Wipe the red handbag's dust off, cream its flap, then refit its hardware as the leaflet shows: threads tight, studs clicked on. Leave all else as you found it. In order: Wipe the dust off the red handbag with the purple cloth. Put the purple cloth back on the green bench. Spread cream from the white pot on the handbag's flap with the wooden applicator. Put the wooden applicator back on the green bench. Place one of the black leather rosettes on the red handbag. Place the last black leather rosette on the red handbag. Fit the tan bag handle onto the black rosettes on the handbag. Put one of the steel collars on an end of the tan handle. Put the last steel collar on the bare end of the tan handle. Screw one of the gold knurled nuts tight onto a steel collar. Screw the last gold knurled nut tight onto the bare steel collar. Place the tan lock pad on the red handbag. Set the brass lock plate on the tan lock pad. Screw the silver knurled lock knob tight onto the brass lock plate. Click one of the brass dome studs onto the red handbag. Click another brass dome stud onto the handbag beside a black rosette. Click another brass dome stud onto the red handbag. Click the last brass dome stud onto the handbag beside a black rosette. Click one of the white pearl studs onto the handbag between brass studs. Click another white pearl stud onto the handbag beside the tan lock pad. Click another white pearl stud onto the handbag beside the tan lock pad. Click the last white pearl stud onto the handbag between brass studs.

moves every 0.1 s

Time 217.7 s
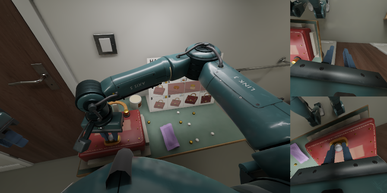C543 R468594294500600500400500506023e538531321 L401580282500600500400500498030e365537217 E490543

R499500499500542500500
R498500499500528500500e498495499
R498500499500520500500
R498500499500519500500
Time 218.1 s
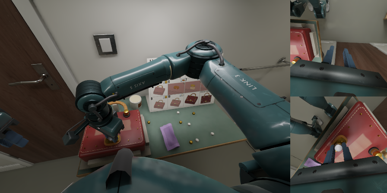C543 R468595294500600500410500543023e537529321 L401580282500600500400500498030e365537218 E490543

R498500499500519500500
R498500499500521500500
R498500499500534500500
R498500499499548500500
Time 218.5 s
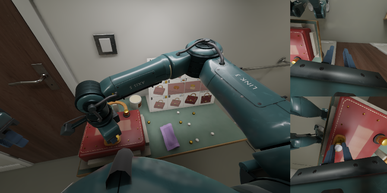C543 R468595294501600500438500579023e537529320 L401580282500600500400500498030e365537217 E490543

R497500499500555501500
R497500500500554501500e500493499
R497500500500542501500
R497500500500528501500
